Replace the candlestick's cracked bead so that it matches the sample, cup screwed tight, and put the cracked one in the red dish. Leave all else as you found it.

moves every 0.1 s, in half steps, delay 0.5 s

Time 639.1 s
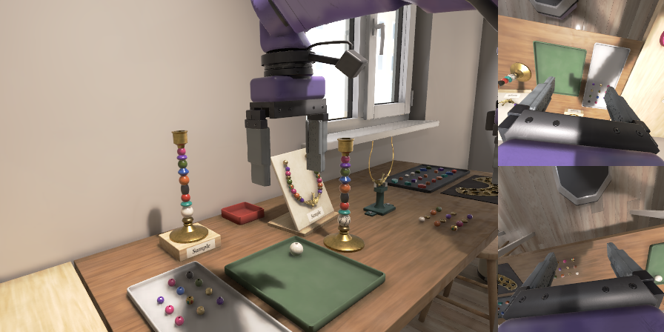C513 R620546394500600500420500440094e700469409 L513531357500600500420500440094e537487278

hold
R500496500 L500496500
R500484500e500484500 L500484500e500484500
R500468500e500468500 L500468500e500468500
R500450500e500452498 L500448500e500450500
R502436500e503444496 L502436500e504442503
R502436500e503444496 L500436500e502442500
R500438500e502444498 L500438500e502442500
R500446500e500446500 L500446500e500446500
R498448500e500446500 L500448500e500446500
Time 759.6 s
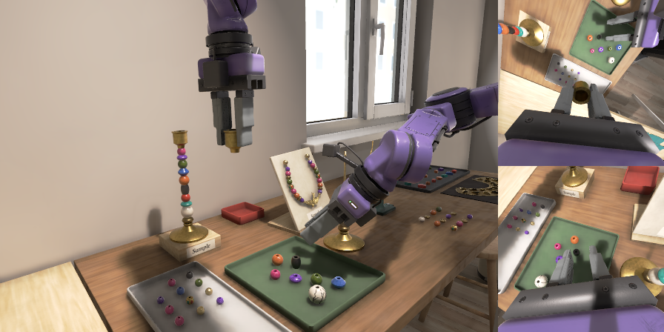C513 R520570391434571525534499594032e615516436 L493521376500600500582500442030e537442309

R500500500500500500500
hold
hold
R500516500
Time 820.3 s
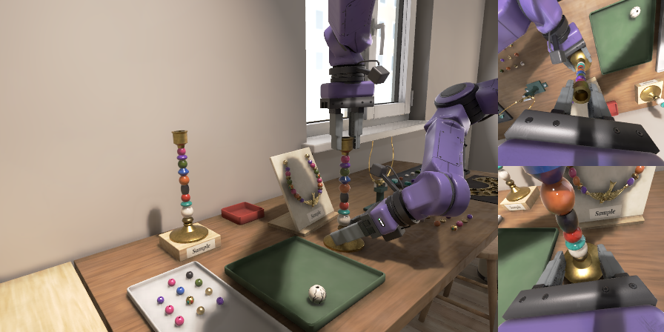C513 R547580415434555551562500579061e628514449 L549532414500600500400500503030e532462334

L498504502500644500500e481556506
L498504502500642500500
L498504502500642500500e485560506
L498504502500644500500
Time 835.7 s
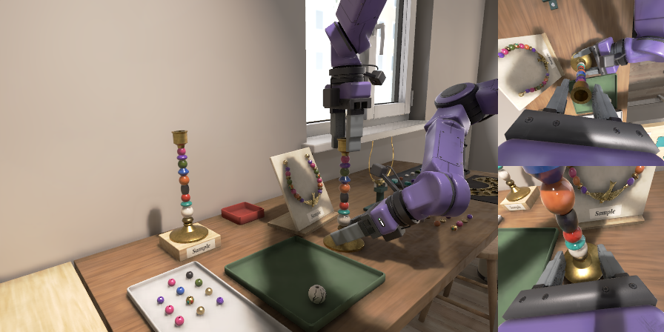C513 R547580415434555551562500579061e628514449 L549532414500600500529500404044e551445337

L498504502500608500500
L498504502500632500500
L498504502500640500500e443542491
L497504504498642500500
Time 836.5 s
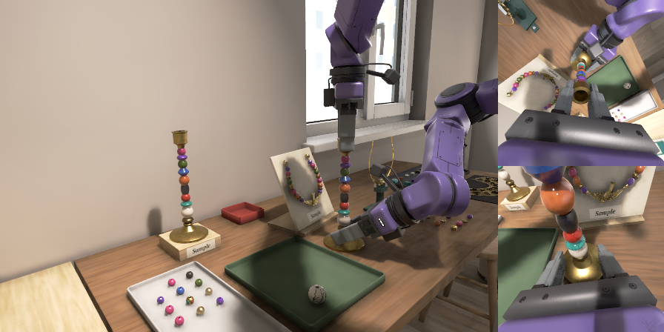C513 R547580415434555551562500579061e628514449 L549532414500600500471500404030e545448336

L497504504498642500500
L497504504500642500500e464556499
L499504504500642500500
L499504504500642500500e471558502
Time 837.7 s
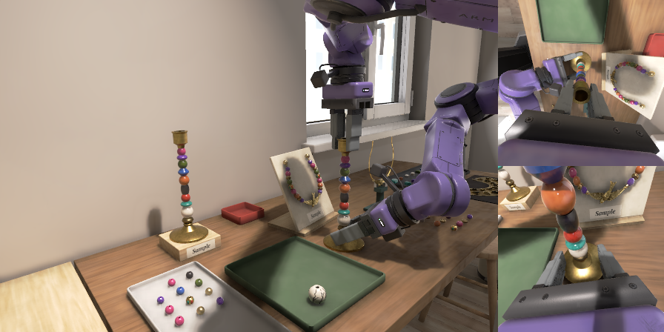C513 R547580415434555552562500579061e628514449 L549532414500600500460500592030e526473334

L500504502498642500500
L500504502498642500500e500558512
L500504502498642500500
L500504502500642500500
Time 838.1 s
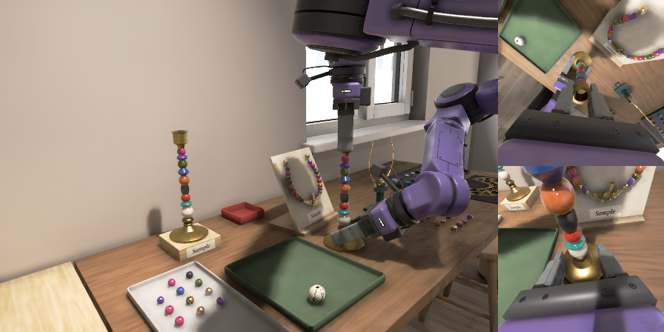C513 R547580415434555551562500579061e628514449 L549532414500600500548500588030e523483335

Re500504498 L500504502500630500500e505550509
L500504502500610500500
L498504502500590500500
L498504502500578500500
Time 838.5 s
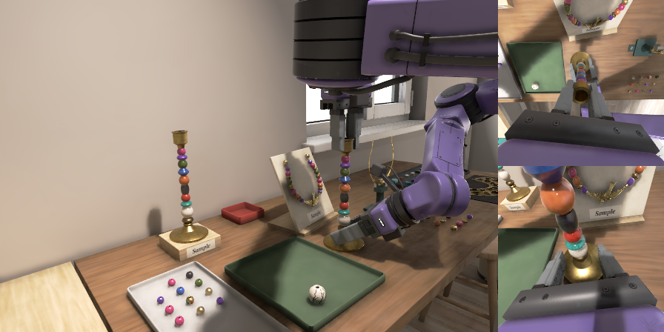C513 R547580415434555551562500579061e628514449 L549532414500600500593500536030e523490336

L498504502500562500500e505530505
hold
L498504502500518500500
hold
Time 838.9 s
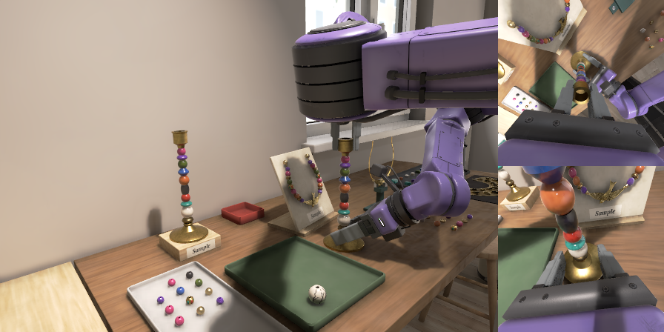C513 R547580415434555551562500579061e629515449 L549532414500600500594500466030e523498337

hold
hold
L498504502498502500517
hold
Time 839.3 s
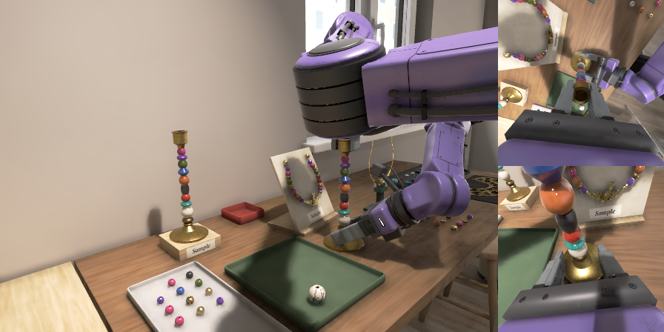C513 R547580415434555551562500579061e629515449 L549532414500600501579501438030e524502338

hold
hold
R504504499 L498488502
R509480495495500493500 L498462502
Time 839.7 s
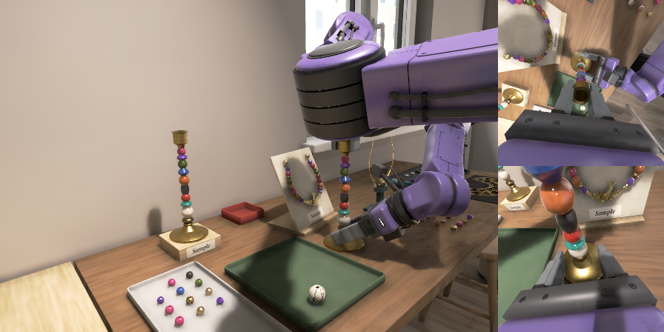C513 R547580415434555551562500579061e629515449 L549532414500600501578501437030e524502338

R523450491493500491500e516476516 L490442485500488500500
R542418487495500493500e529466526 L475436456502468500500
R567404483495500493500e540462531 L460448420504448503500
R581400482495500493500e546458532 L447468394504432503500
R578396490495500493500e552454533 L439494383502424502500
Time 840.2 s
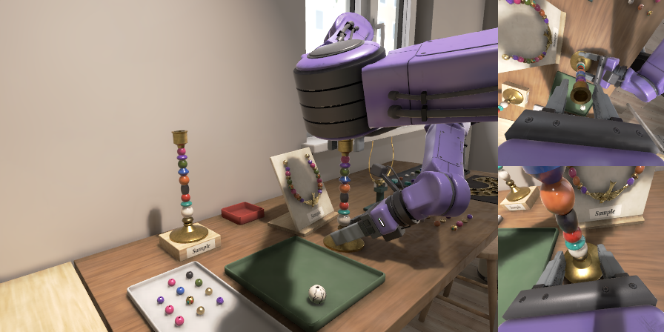C513 R548580415435556551562500579060e629514449 L549532414500600500577500436047e524501338

R568392503495500491500e556444534 L435514381502418500500
R554386517495500491500e559436530 L438536387502414500500
R539380529495502491500e563432528 L445558394504410501500
R527376538495502493500e568432523 L452582407504410501500
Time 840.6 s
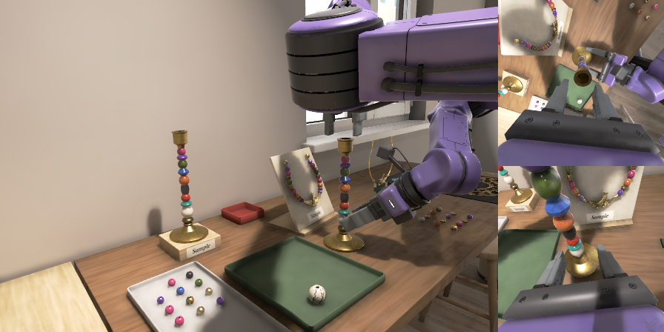C513 R554570414437560549561500579059e633510452 L546523409499600501585501448047e521494333

R521374543495502493500e568434517 L460602422504414501500
R517378543495500493500e565438511 L464616435504418501500
R517382543495500493500e560442504 L469620442504420501500
R513396536497500494500e550450503 L469622444504420501500
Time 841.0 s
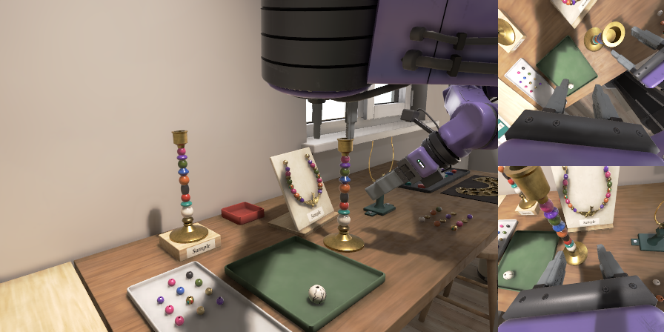C513 R566550414440565546561500579059e644498459 L534524388497600503600503496047e513492306

R510418530e536462499 L471622444506422501500
R508446517498500498500e523476497 L472622448506430501500
Re514490500 L479622459504444501500
R501490504 L486610472502462500500
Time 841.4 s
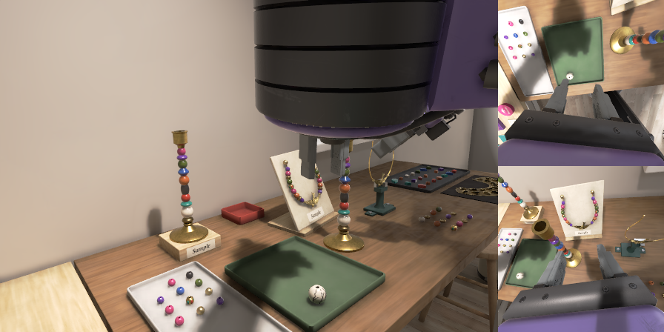C513 R570529420442569545561500579059e655488461 L527541375496600504590502544047e513499290

L492588485502478502500
L497558494
hold
L500510500
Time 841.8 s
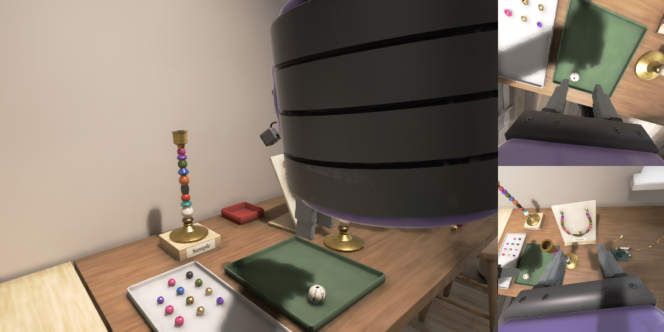C513 R572517424444570544561500579059e660483461 L523559367494600505566501575047e515504281

hold
hold
hold
hold
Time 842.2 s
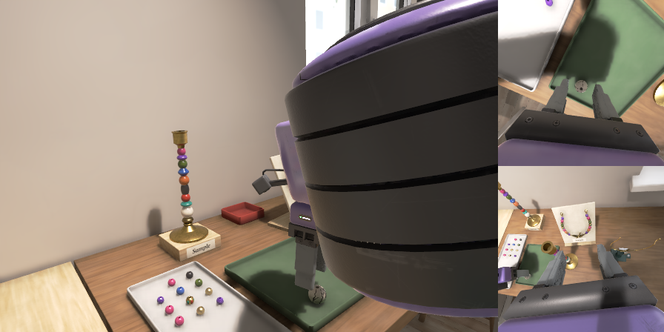C513 R572516425444571543561500579059e661483461 L521575363493600505551500586047e516508278

L502498498
hold
L502498498
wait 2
L502518502500500500497
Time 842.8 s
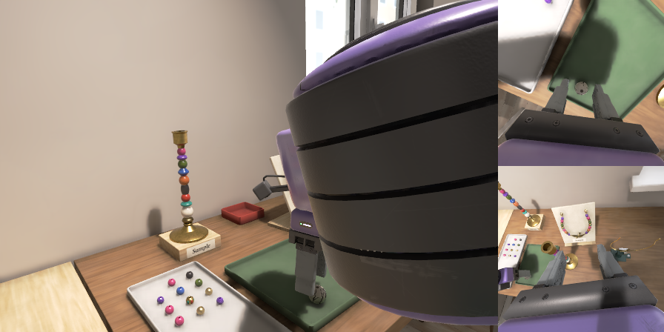C513 R572516425444571543561500579059e661483461 L521576363492600505551500586047e516509278

L503534504
L505544505
L504540503
L502526500
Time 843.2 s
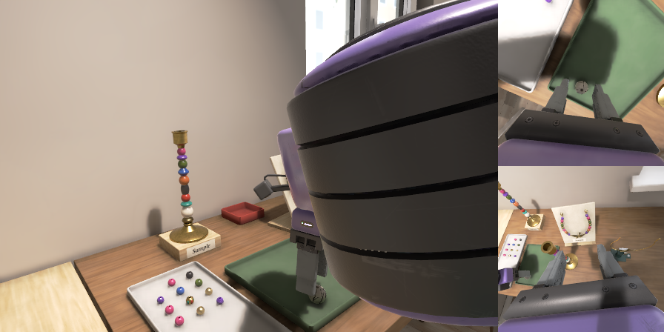C513 R572516425444571543561500579059e661483461 L521576363492600505551500586047e516509278

hold
hold
hold
L500500500500500500479
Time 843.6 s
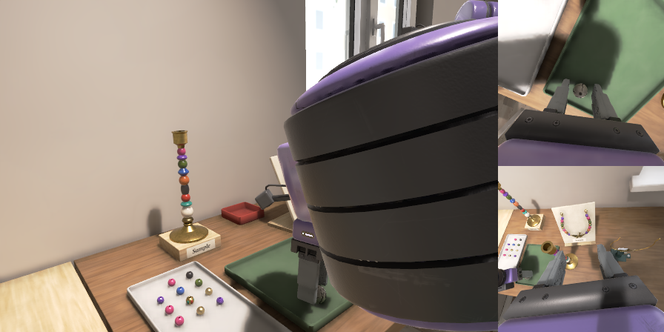C513 R572516425444571543561500579059e661483461 L522581364492600505551500586044e516510279

hold
hold
hold
L500496500
L500474500e501498496
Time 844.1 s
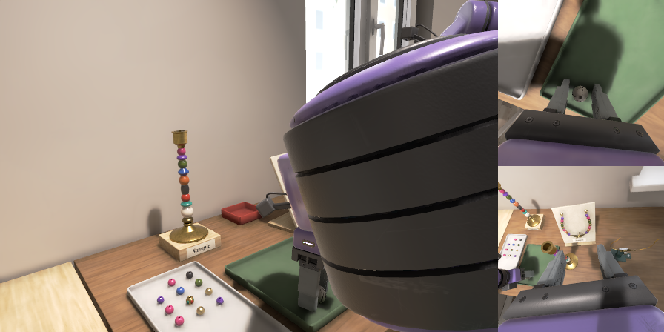C513 R572516425444571543561500579059e661483461 L522583364492600505551500586044e516511280

L500446502
L500412512500496500500
L499390526500490500500
L498382546498484500500e484464546
L498384562498480500500
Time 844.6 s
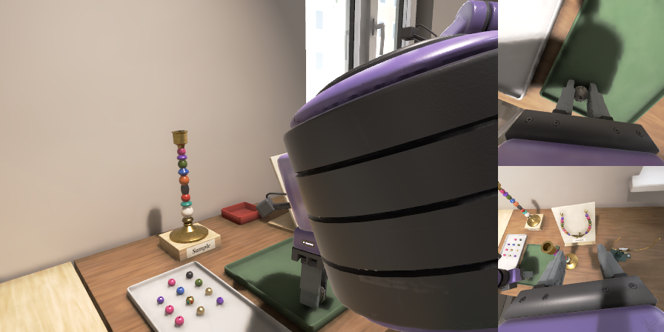C513 R572516425444571543561500579059e661483461 L522583364492600505551500586027e516511279

L499388572498476498500
L496388574500474500500
L496388574500474500500
L498390576500474500500e497444582
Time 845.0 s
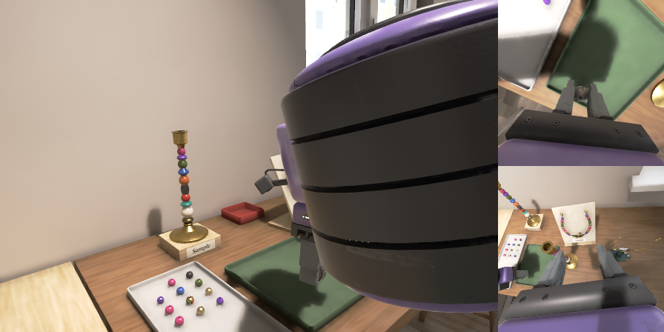C513 R572516425444571543561500579059e661483461 L522569366492600505549500587027e515506282

L499396583500472500500
L498408595502472500500
L498428607502472502500
L499448619502472500500
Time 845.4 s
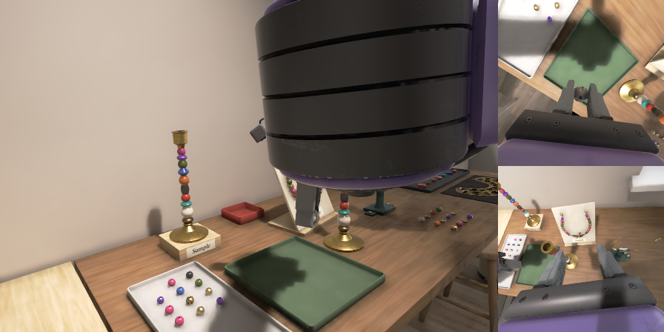C513 R572516425444571543561500579059e661483461 L521552376492600503538500592027e513500292

L500470627500472500500e542476628
L501486631500472500500e552490628
L501498629502474502500e562498631
L502502623502476502500e571500618
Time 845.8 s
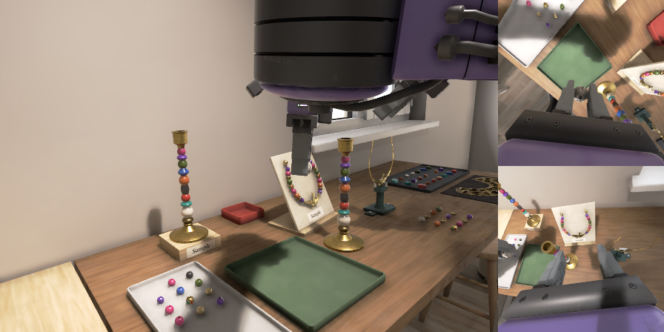C513 R572516425444571543561500579059e661483461 L521535390492600502523500597027e513491306

L501504601502480502500e569502602
L500504575502486502500
L499504542502492502500
hold
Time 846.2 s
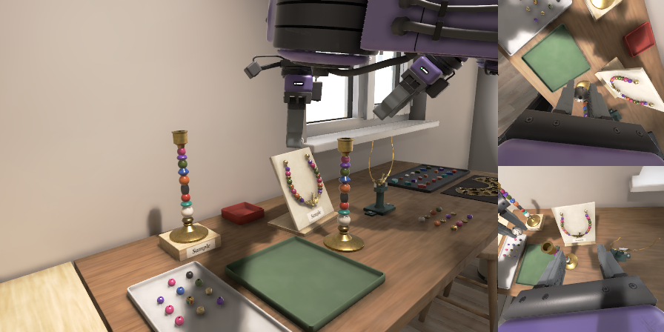C513 R572516425444571543561500579059e661483461 L521528410492600500507501600027e519485327

L497502504
hold
hold
hold
